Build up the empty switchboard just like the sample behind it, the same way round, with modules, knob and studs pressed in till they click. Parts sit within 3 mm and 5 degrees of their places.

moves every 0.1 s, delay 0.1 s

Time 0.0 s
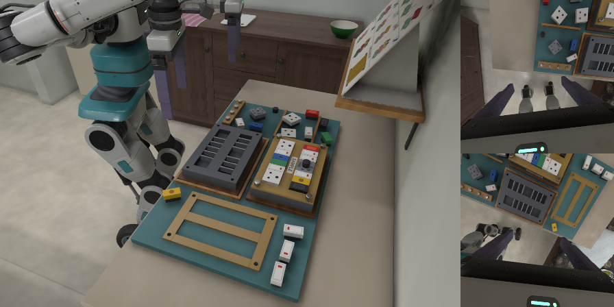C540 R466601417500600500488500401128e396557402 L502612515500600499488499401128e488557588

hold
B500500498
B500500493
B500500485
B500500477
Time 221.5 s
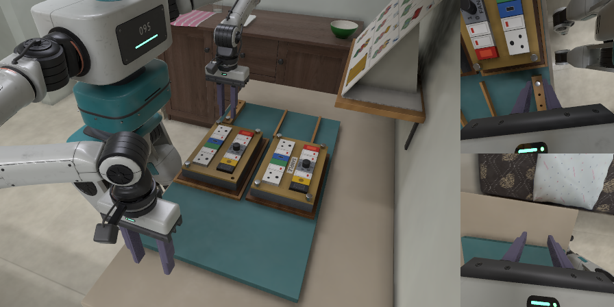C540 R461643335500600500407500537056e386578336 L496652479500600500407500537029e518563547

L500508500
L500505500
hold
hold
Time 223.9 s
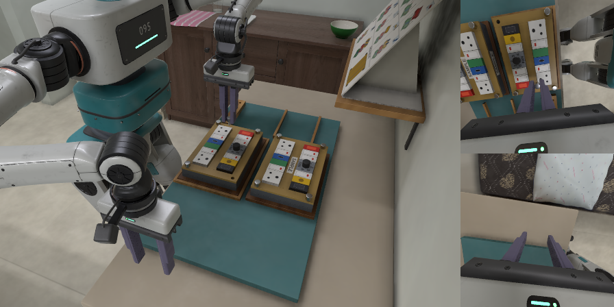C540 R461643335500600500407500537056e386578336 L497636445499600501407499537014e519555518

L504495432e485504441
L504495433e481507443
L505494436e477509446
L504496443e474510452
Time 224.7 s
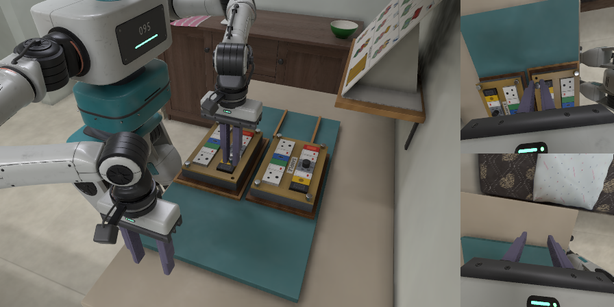C540 R461643335500600500407500537056e386578336 L499636400500600500407500537014e503561475

L501521500
L501512500
L500506500
hold
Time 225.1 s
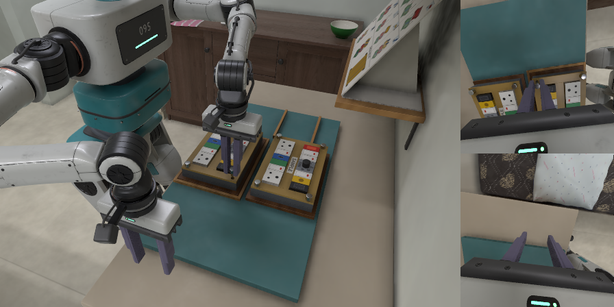C540 R461643335500600500407500537056e386578336 L500644400500600500407500537014e504565475

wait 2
L501501500
L501503500
L501505500
L500505500
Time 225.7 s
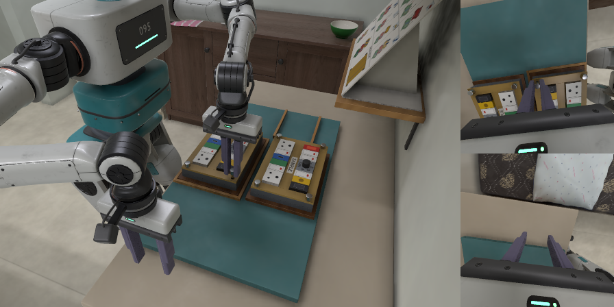C540 R461643335500600500407500537056e386578336 L500644400500600500407500537014e504566474

L500503500
hold
hold
L500503500
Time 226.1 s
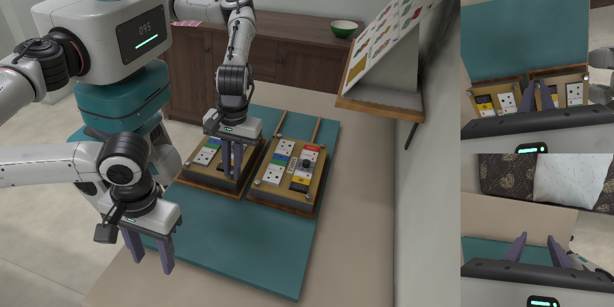C540 R461643335500600500407500537056e386578336 L500646400500600500407500537014e504567474

L500506500
L500507500
L500506500
hold
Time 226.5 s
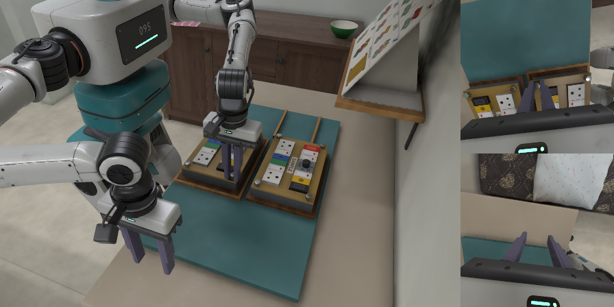C540 R461643335500600500407500537056e386578336 L500648400500600500407500537014e504568474

hold
hold
L500502500500500500512
hold
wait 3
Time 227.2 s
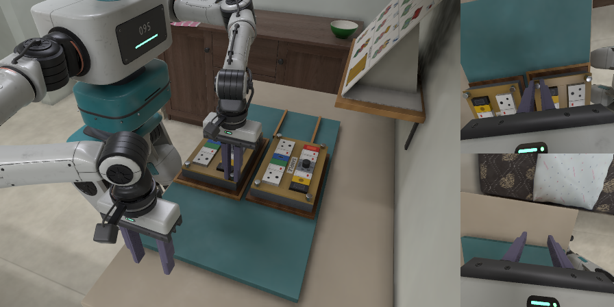C540 R461643335500600500407500537056e386578336 L500648400501600500407501537024e504568474

hold
L500495500
L500489500
L496488502e500490501
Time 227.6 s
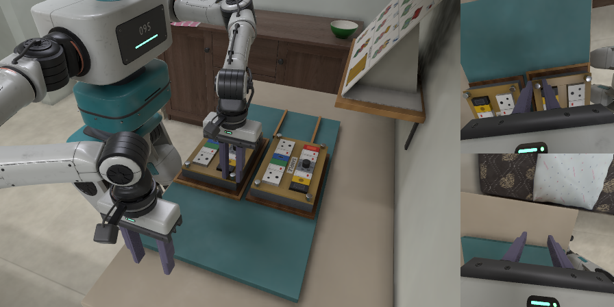C540 R461643335500600500407500537056e386578336 L500647400500600500407500537026e504568474

L487492505e501490503
L487498505e501494502
L493503503
L498507501
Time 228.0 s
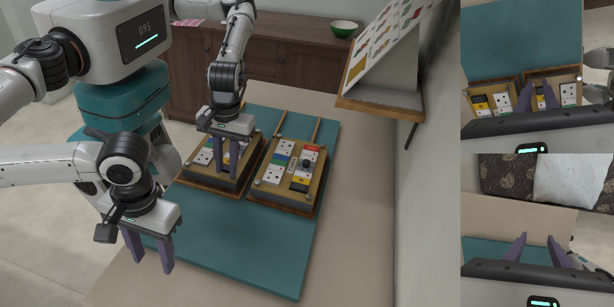C540 R461643335500600500407500537056e386578336 L496645402501600500407501537026e504565475

L500509500
L500511499
L500515500
L500517500
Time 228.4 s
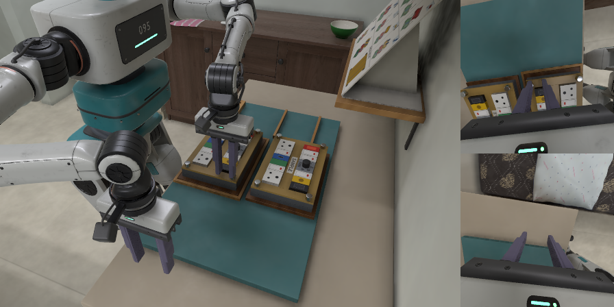C540 R461643335500600500407500537056e386578336 L496646402501600499407501537026e504565475

L500516500501500502500
hold
hold
hold
L500507500
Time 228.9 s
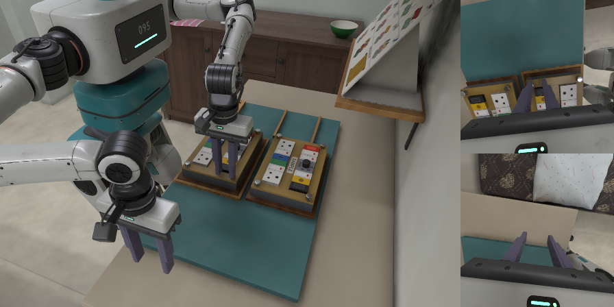C540 R461643335500600500407500537056e386578336 L496646402502600499407502536026e504566475

L500500500
L499495505
L498489512500500501540
L494477527500500500540
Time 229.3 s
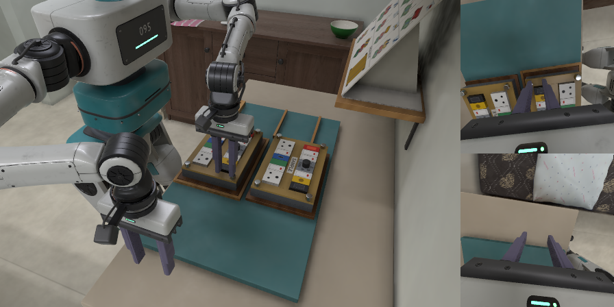C540 R461643335500600500407500537056e386579336 L495645403500600500407500537026e505565476

L490467541500500500540e517471537
L489461549500500501531e516467545
L488459553
L488460551
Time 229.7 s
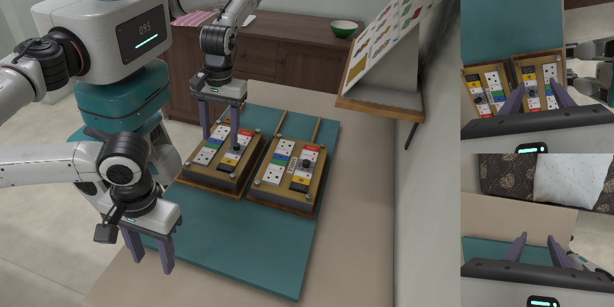C540 R461643335500600500407500537056e386578336 L491630422500600499407501536066e512554491

L489464546
L492475533
L496486519
L498494508
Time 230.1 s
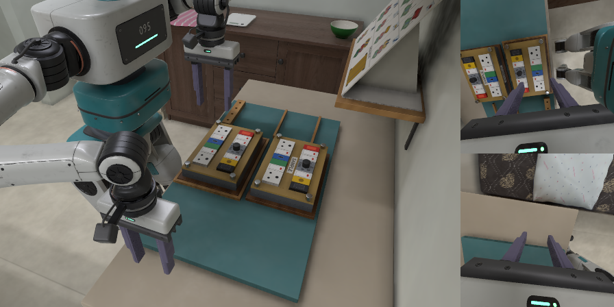C540 R461643335500600500407500537056e386578336 L487617439500600499407500536070e515546509

hold
hold
hold
hold
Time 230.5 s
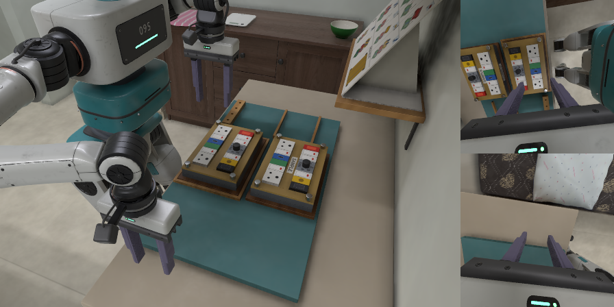C540 R461643335500600500407500537056e386578336 L487616440500600500407500536070e515545510

hold
hold
hold
hold
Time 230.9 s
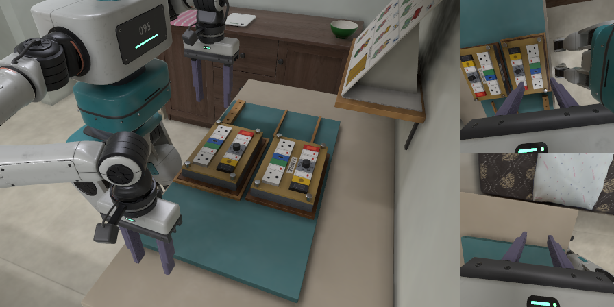C540 R461643335500600500407500537056e386578336 L487616440500600500407500536070e515545510

hold
hold
hold
hold
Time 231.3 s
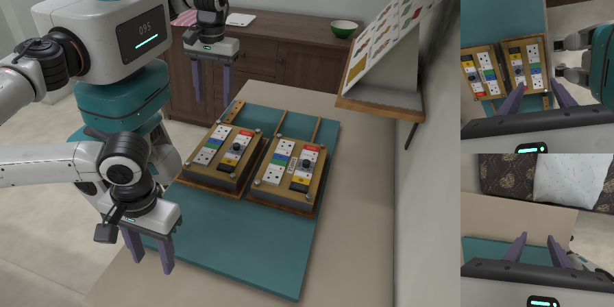C540 R461643335500600500407500537056e386578336 L487616440500600500407500536070e515545510

done
